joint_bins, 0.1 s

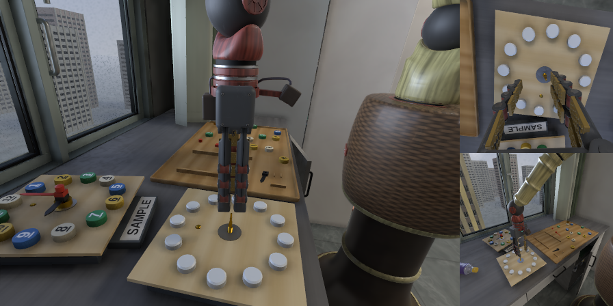R joints -52 34 29 77 1 42 29, 418 512 119, -3 -1 -100, -38 92 0, 53. Torso joints 263. Base. Camera 300 835 334, 34 -86 -39, -92 -38 5

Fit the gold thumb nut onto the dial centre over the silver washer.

135 124 130 133 128 125 113 107 128 128 128 128
